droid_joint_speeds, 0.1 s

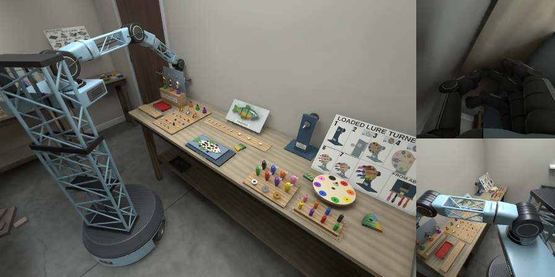R joints 18 78 -9 55 12 48 157, 864 -323 37, 0 0 -100, -100 8 0, 7, tips 0 -15 177, 30 39 180, 0 15 179, -30 -24 130. Torso joints 746. Base. Camera -779 -884 773, 79 16 -59, 17 -98 -4

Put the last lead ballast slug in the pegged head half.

[0.17, -0.07, 0.00, 0.17, 0.01, -0.10, -0.21, 1.00, 0.000, 0.000, 0.000, 0.000, 0.000, 0.000, 0.000, 0.000, 0.000, 0.000, 0.000, 0.000, 0.000, 0.000, 0.000, 0.00]
